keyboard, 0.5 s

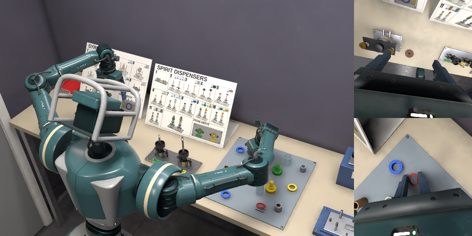R 240 1274 1339, -21 87 44, 90 0 43, 26. L -361 1054 1522, 0 100 0, 85 0 -53, 110. Base. Camera 2175, -5 62 78, 100 7 0

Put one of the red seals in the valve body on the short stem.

R> a28 r58 w7 e3 x1
